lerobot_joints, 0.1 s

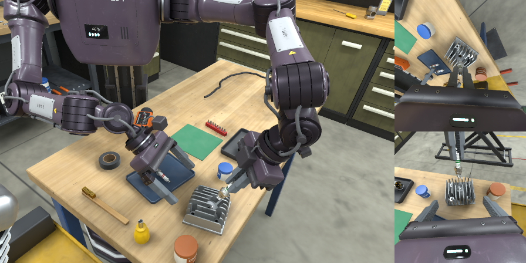R joints 38 1 -46 84 -54 -41 -134, 510 207 92, 29 69 -67, 93 -38 1, 110. L joints 103 43 -116 57 -84 42 21, 557 320 129, -14 -40 -91, 97 10 -20, 11. Torso joints 770. Base. Camera 968 176 588, -79 10 -60, 8 99 7
{"right_j1.pos": 38.4, "right_j2.pos": 0.5, "right_j3.pos": -45.9, "right_j4.pos": 84.2, "right_j5.pos": -54.4, "right_j6.pos": -40.7, "right_j7.pos": -134.5, "right_grip.pos": 100, "left_j1.pos": 102.6, "left_j2.pos": 42.7, "left_j3.pos": -115.7, "left_j4.pos": 57.5, "left_j5.pos": -83.5, "left_j6.pos": 41.7, "left_j7.pos": 20.8, "left_grip.pos": 10, "t1.pos": 769.5, "forward.pos": 0.0, "left.pos": 0.0, "turn_left.pos": 0.0}

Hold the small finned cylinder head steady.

{"right_j1.pos": 38.5, "right_j2.pos": 0.1, "right_j3.pos": -46.1, "right_j4.pos": 83.7, "right_j5.pos": -53.9, "right_j6.pos": -41.0, "right_j7.pos": -134.4, "right_grip.pos": 100, "left_j1.pos": 103.4, "left_j2.pos": 41.3, "left_j3.pos": -118.6, "left_j4.pos": 55.8, "left_j5.pos": -83.4, "left_j6.pos": 44.0, "left_j7.pos": 21.3, "left_grip.pos": 0, "t1.pos": 769.3, "forward.pos": 0.0, "left.pos": -0.1, "turn_left.pos": 0.0}
